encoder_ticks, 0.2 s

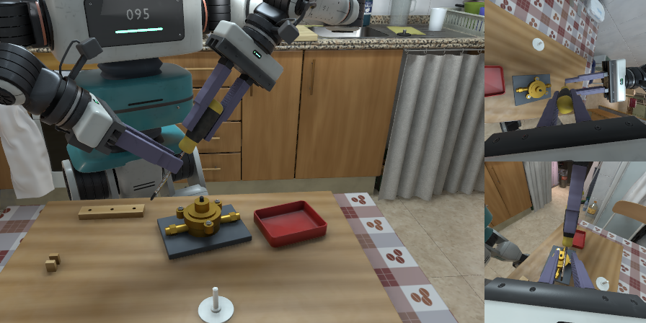R joints 89 55 -92 110 -56 49 -49, 433 -55 191, 0 76 -64, 100 0 0, 30. L joints 93 41 -82 107 112 -62 63, 433 3 237, 0 -64 -77, -1 -77 64, 28. Torso joints 310. Base. Camera 1007 -245 484, -77 45 -45, 50 87 0
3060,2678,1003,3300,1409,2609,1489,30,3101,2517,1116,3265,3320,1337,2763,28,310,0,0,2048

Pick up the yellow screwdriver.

3058,2713,1017,3301,1429,2638,1462,30,3101,2518,1116,3265,3320,1337,2763,0,310,0,0,2048
